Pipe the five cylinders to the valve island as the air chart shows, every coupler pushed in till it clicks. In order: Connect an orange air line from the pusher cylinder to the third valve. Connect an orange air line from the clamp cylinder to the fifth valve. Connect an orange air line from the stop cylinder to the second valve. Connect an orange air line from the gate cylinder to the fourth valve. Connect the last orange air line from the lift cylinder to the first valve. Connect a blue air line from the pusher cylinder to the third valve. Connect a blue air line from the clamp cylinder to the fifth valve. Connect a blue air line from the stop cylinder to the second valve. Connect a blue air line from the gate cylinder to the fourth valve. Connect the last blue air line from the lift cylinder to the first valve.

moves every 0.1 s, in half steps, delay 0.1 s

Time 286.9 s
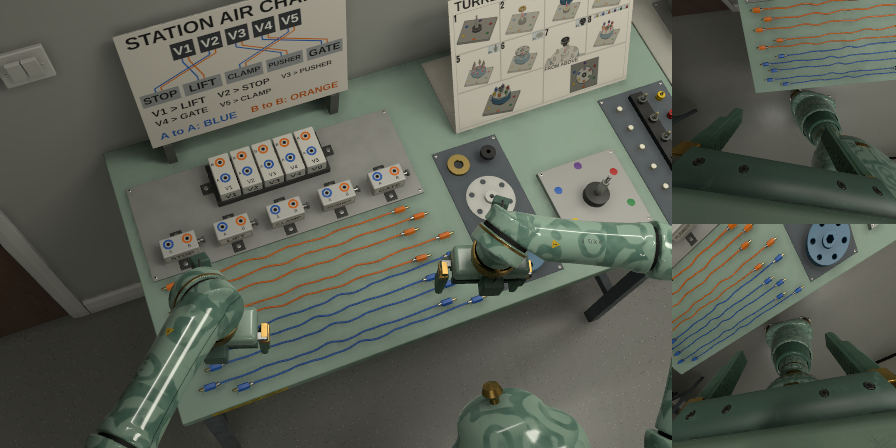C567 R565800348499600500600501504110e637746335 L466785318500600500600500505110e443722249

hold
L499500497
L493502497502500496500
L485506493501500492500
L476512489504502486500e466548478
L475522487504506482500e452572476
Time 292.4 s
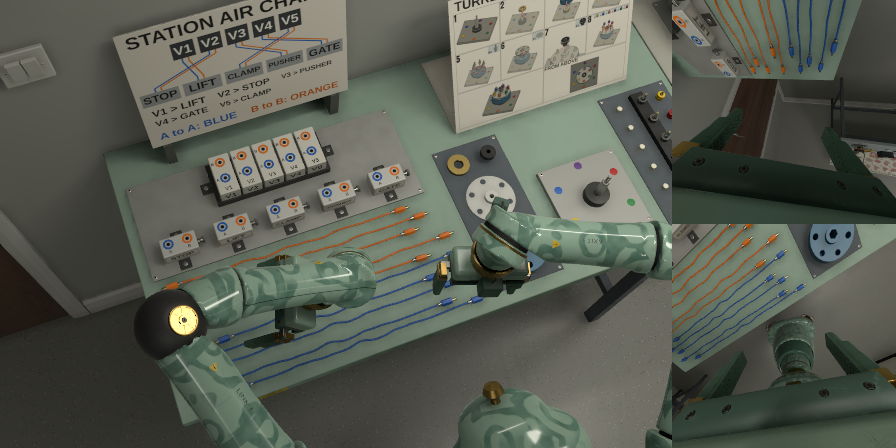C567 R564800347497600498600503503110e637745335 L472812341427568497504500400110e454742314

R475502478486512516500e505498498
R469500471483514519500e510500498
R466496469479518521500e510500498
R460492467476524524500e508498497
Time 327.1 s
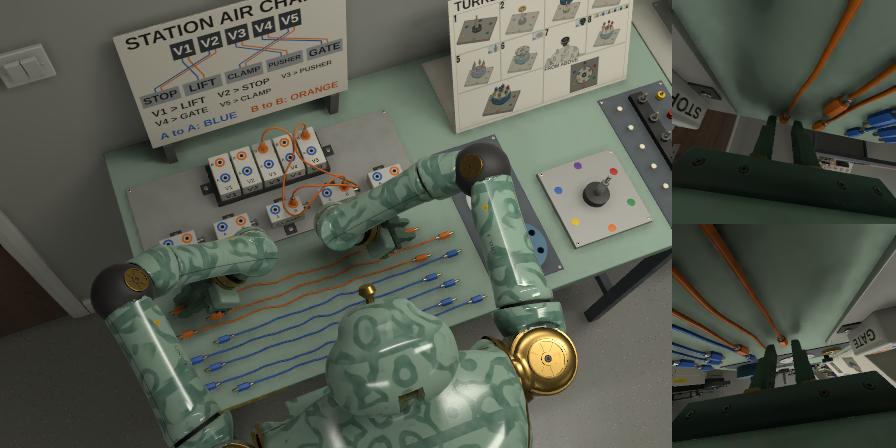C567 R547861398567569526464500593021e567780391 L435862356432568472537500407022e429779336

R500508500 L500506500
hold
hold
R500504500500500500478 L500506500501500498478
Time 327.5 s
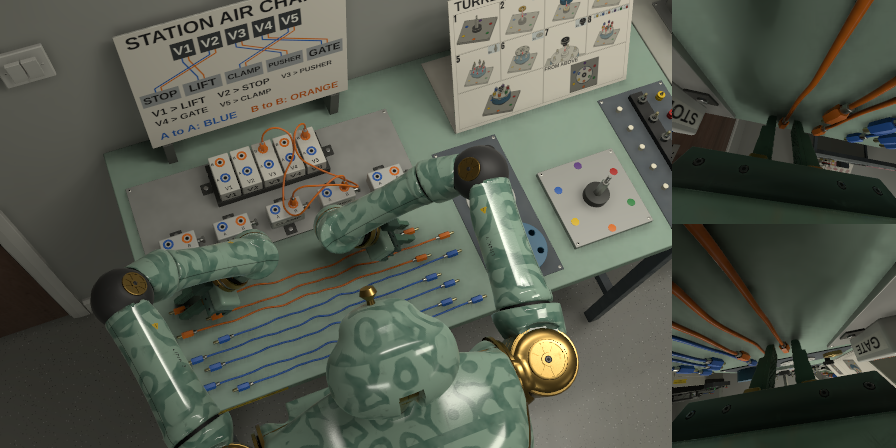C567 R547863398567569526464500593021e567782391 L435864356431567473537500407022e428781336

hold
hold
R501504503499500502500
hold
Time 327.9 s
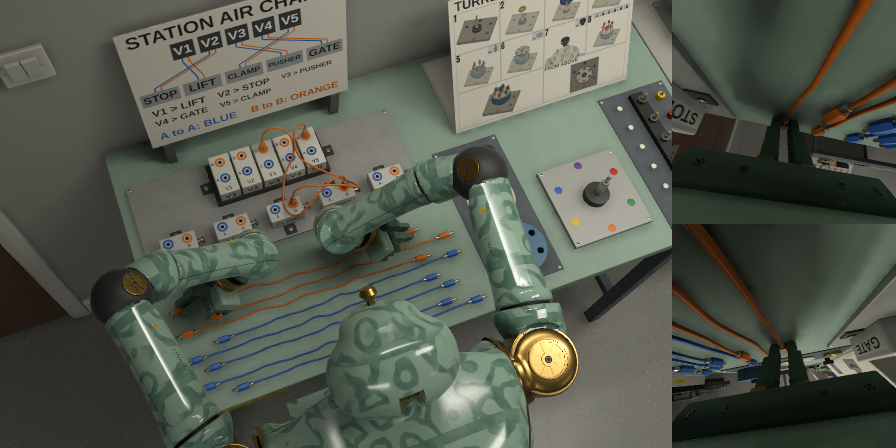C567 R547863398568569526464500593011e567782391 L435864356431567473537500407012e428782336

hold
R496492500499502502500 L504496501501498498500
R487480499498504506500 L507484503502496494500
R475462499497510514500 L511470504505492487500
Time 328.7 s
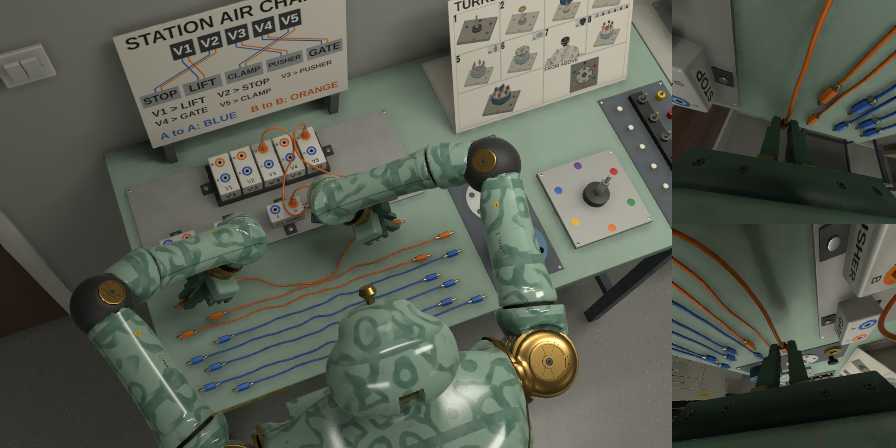C567 R537851399555582512479499598011e570774390 L438856358449581472549501413012e423776331

R420448523494536549500 L505472519528468459500
R420450525498536549500 L505472521530468462500
R418452529503538548500 L503472525533470464500
R417456532507538550500 L503470527534470466500
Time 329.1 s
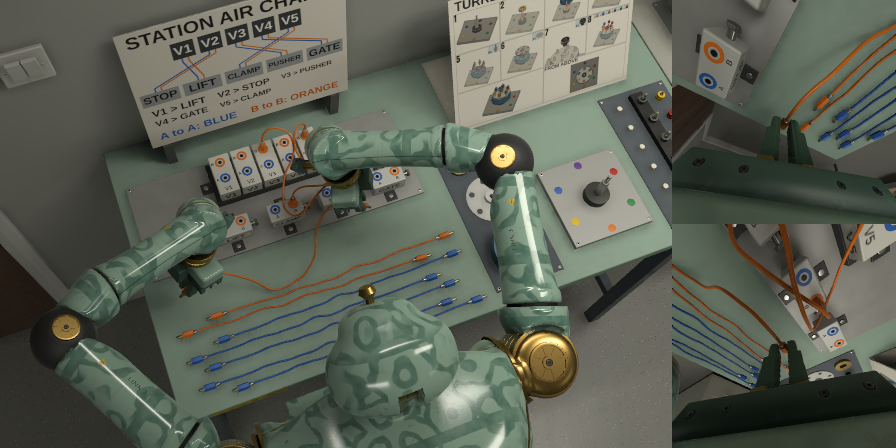C567 R519840404524597498507500600011e575771390 L440850363481597483569501427012e410775318

R414464533510538551500 L503470527536470467500
R413476537514538548500 L503468527539468470500
R408486540516538547500 L500468528540468473500
R404494543521538547500 L497472529542470475500
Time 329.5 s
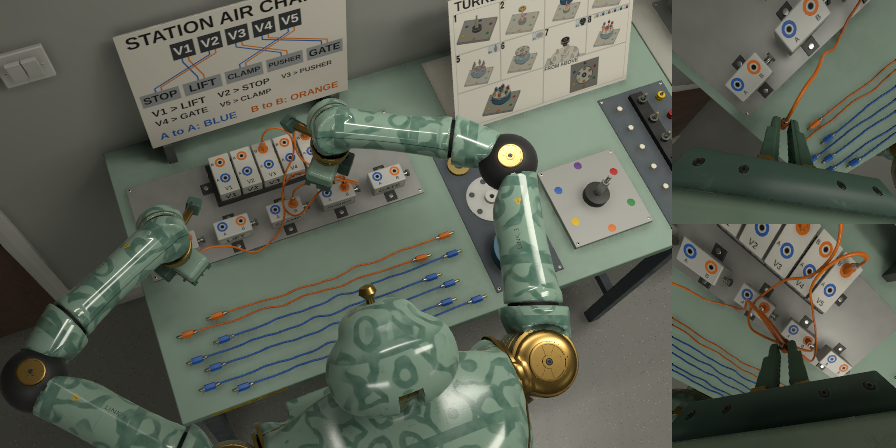C567 R501833412489599504535500594011e576772391 L440843369505599509584501446012e401778304

R406500545525538546500 L496476533543470476500
R407502546528538543500 L493484536545470479500
R407502546529536541500 L491490541546470481500
R414506544529534537500 L489498541542472486500
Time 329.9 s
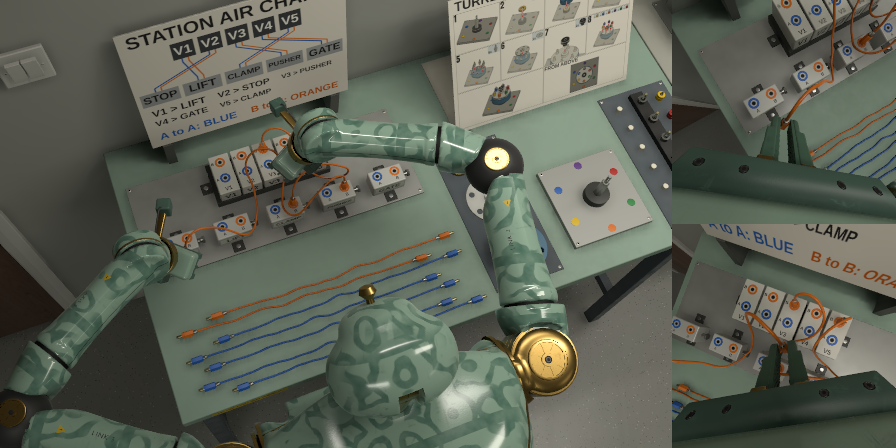C567 R480832422463589527560500580011e572776391 L439839377514589543594501466012e396783291

R424510542528530532500 L489506541537476488500
R440516533523520524500 L494516538529482492500
R456524526516514515500 L497524531519488496500
R472530517e468520490 L502528522509494499500
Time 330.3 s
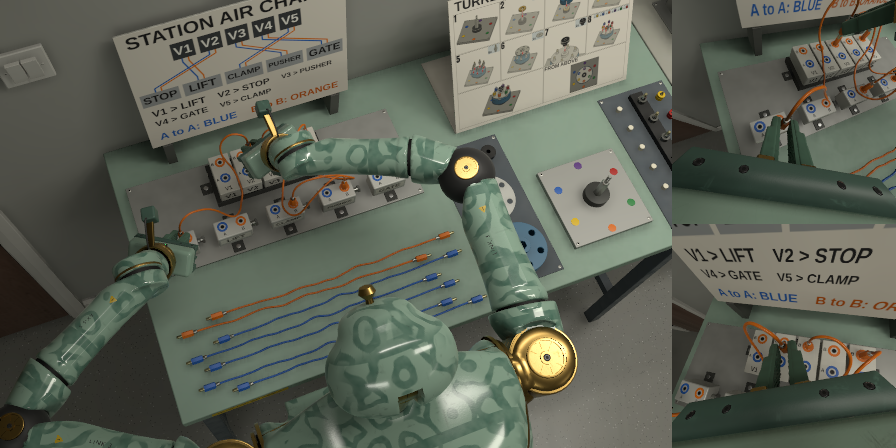C567 R465835431454574549574502567011e562781389 L437841385512575565598500482012e395790287

R483528511 L502528516504498500500
R491520507502500501500 L502522511
R496512505 L502512507
R499506502 L500506504
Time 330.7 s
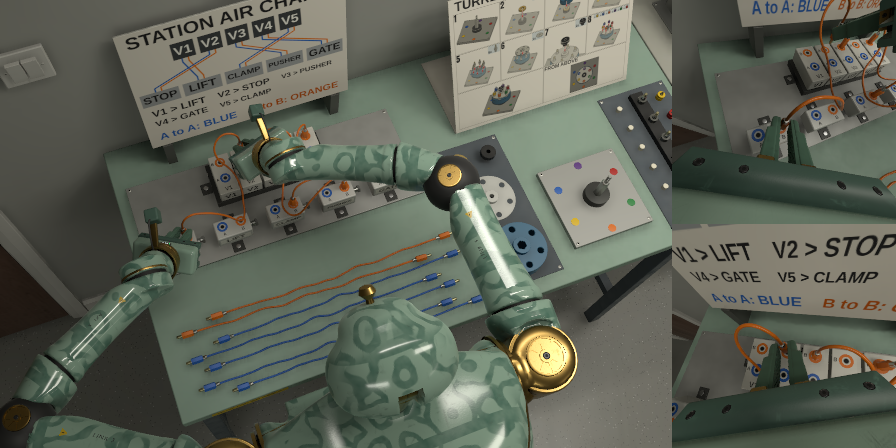C567 R462840433454572552576502565011e556785387 L437847389511573567599500484012e396793289

R500502500 L502502501
hold
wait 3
R499504497 L500502500
R499508497 L500506500
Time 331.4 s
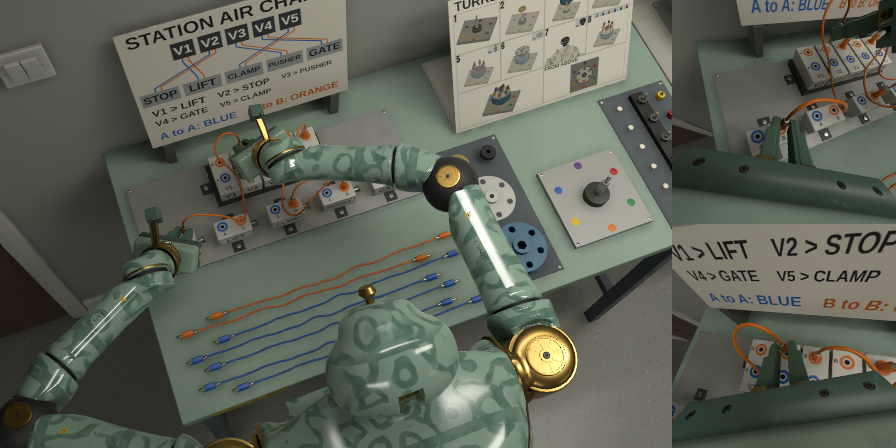C567 R462841434454572552576502565011e556786387 L437847389511573567599500484012e396793290

R501510498 L501510498
R501510498 L501510498
R501510498 L501508498
R501510498 L500510500
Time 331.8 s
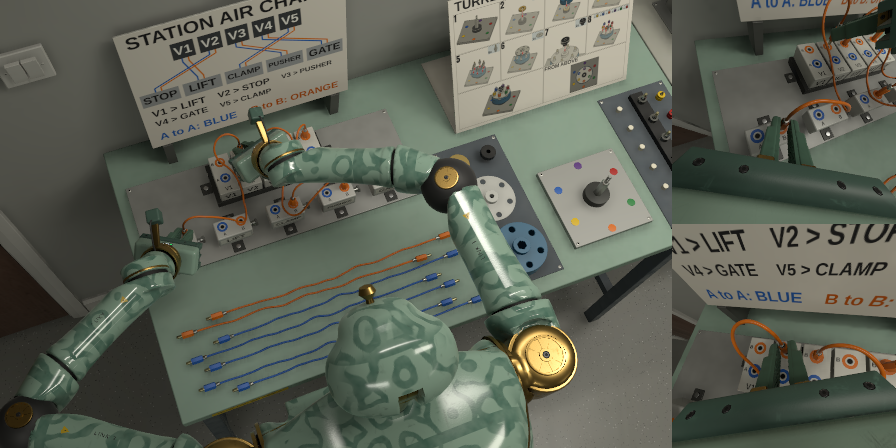C567 R461843433454572552576502565011e555787387 L437849389511573567599500484012e396794290

R501510498 L500512500
R501510498 L503510499
R500510500
L501506498
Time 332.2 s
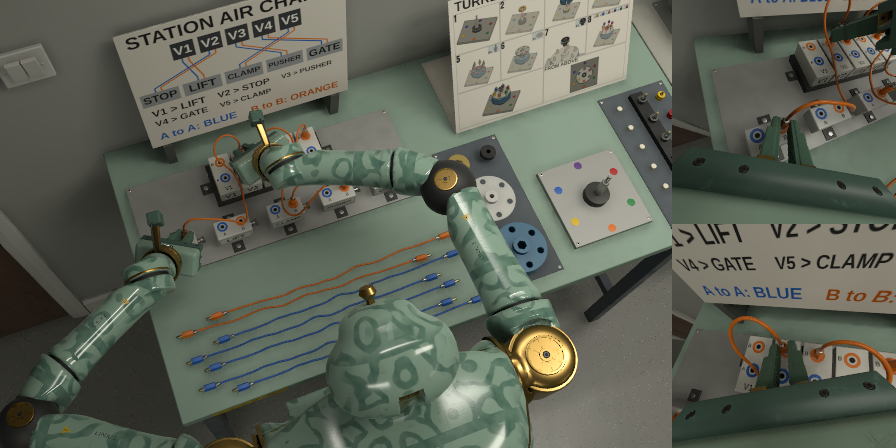C567 R462845433454572552576502565011e555788387 L437851389511573568599501484012e396795290

hold
hold
R500510500 L503512499
R500518500 L503520499
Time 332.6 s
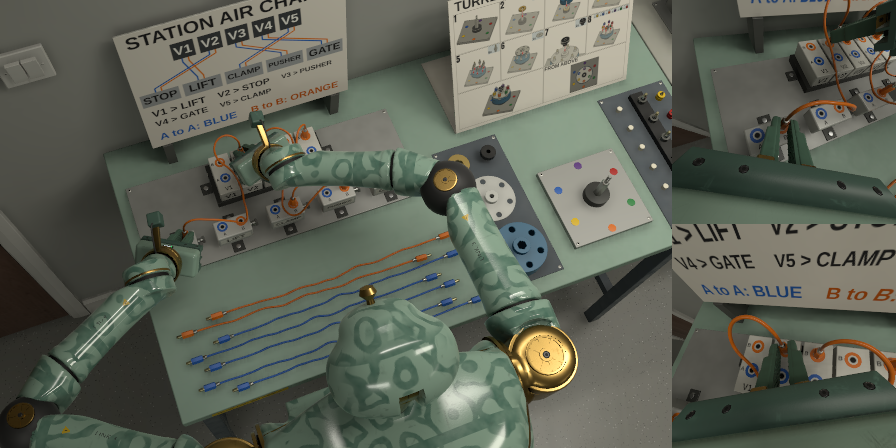C567 R462845433454572552576502565011e555789387 L437851389511572568599501484012e396796290

R500524500 L502524501
R500530500 L500528500
L500526500
L501518498
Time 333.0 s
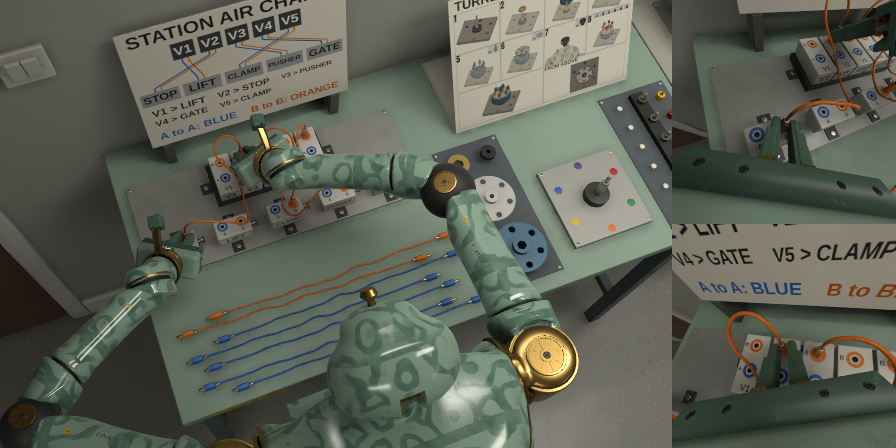C567 R462847433453571553576502565011e555790387 L437853389511572569599501484012e396797290

R501508498 L501508498
R500498500 L501496498
R501494498 L501494498
hold
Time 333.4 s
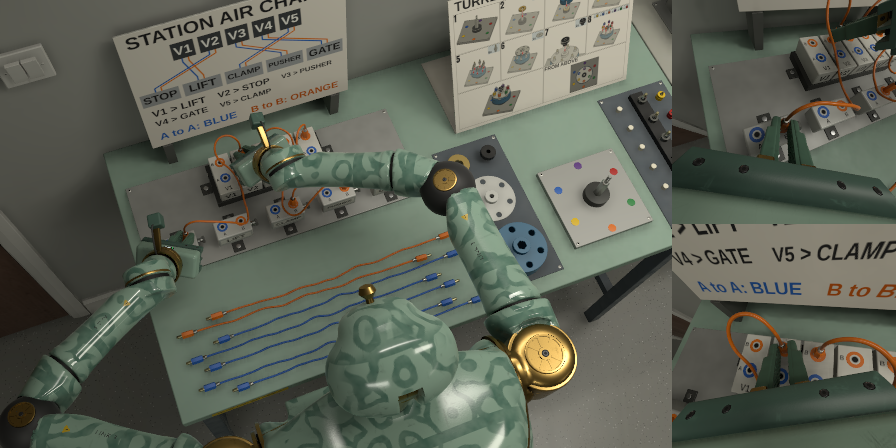C567 R462847433454572552576502565011e555790387 L437853389511573567599500484012e396797290

hold
L501498498
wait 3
R501494498500500500510 L501498496500500500510
hold
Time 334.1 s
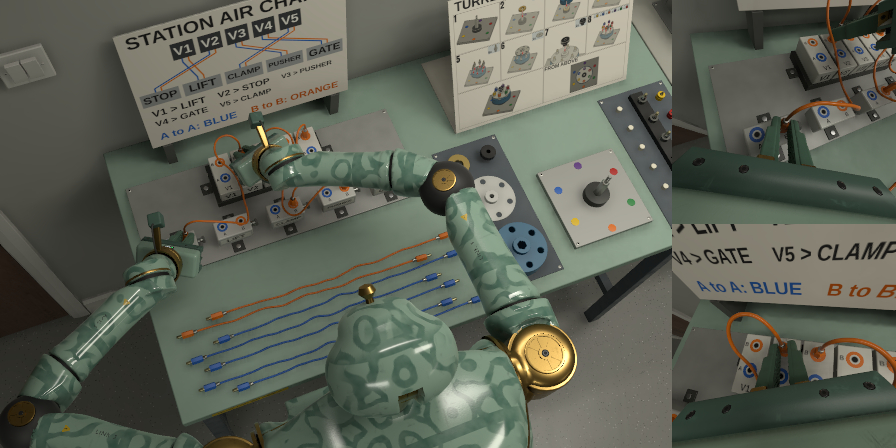C567 R462847433454572551576502565011e555790387 L437853389511573567599500483012e396796290

L501498498
hold
hold
R505498491 L500494496
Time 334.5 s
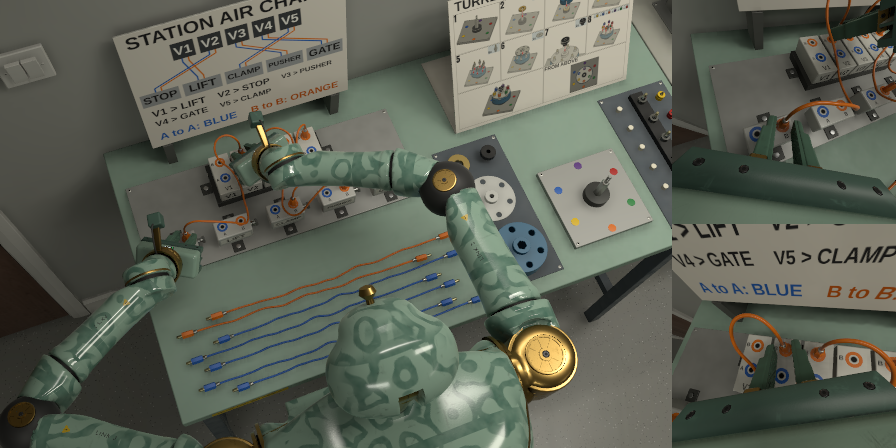C567 R461846433454573551576502565021e555789387 L437853389511573567599500483022e396796290

R513490482 L499488491
R527478470 L500480483
R541468454 L499474476
R554462437497496497500 L498468467495502502500
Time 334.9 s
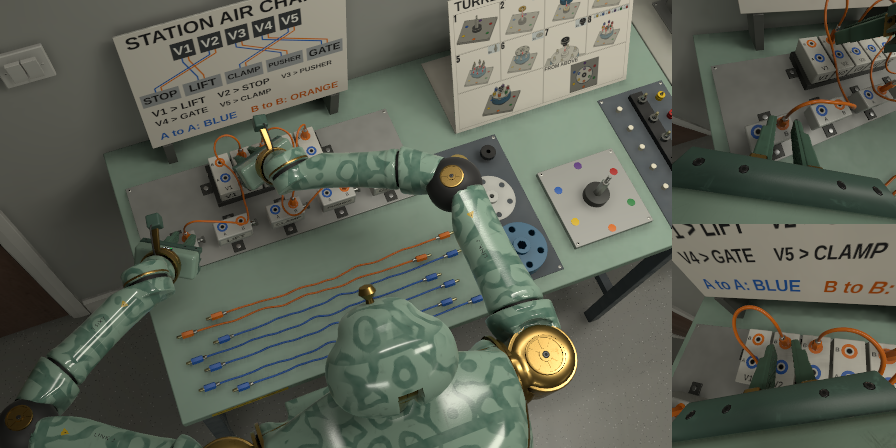C567 R464844430454572552576502565021e559787389 L437851387511573567599500483022e396795288

R563458426492492493500e560446510 L500468461490506503500
R567462421484484485500 L507476460481514505500
R569472420479478477500 L511486459471520508500
R573486427474470468500 L521498463461526513500
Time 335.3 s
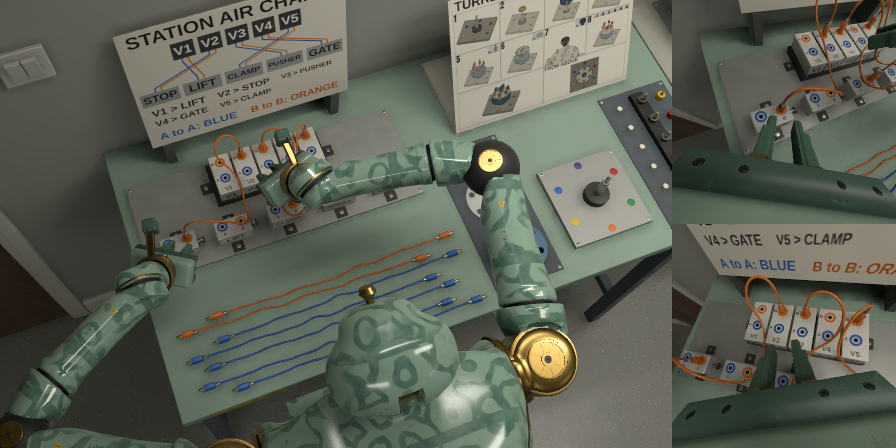C567 R477836415455577545571501570021e572776391 L436844380513578561598501479022e394791284

R580496437470464461500 L527508463454530514500
R588506450470462456500 L531512465452532518500
R596516462472462455500 L531512465453534521500
R601520472475462454500 L529512464454532525500
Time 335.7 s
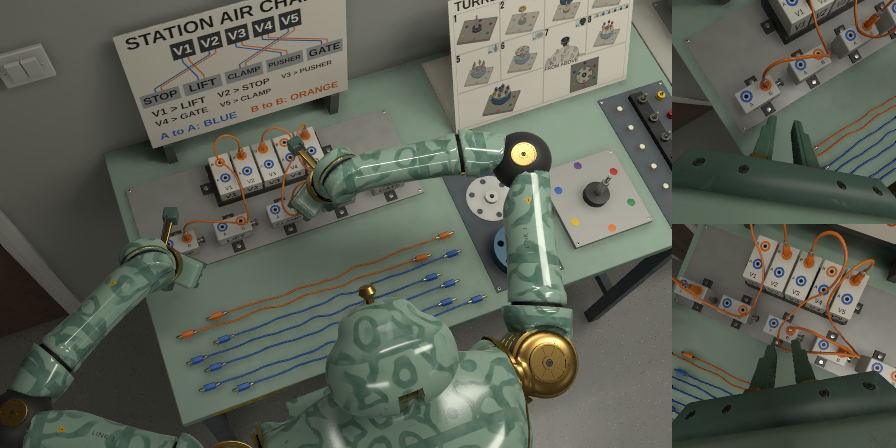C567 R494834401470593519552499585021e582770391 L441845372513594531591501459022e397785293

R607522479477462453500 L529510464457532528497
R609524484483462450500 L526510465458532531500
R610524487485460449500 L524508466460532532500e556462584
R609520488490462449500 L524506466461532534500e562460579
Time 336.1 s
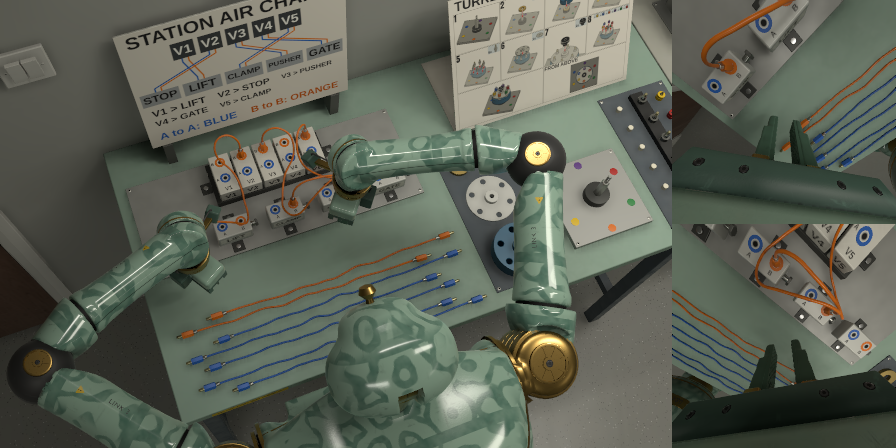C567 R517839397500600501526499597021e587769390 L447847364498600499578501438019e404779309

R609518490494462448500 L523506468464532538500e571462579
R608518492499462446500 L522506470468532539500e579472578
R607518494501462447500 L522504472470532540500
R600520498504464450500 L518506475472530539500
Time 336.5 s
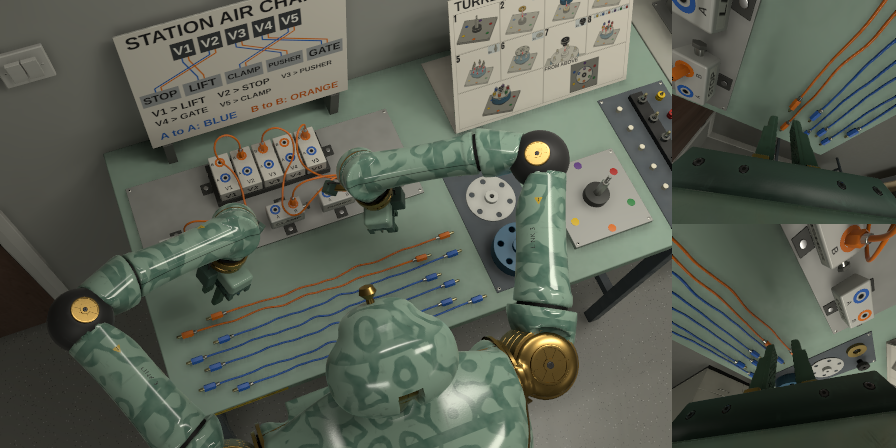C567 R540844395536593502497499600021e587767390 L452849358468592477561501421019e419771326

R591524498508466452500 L514512480476528540500
R571526499509470461500 L508518486483524534500
R551528500507476471500 L504522491486518525500
R530528499505486481500 L502522494492512516500
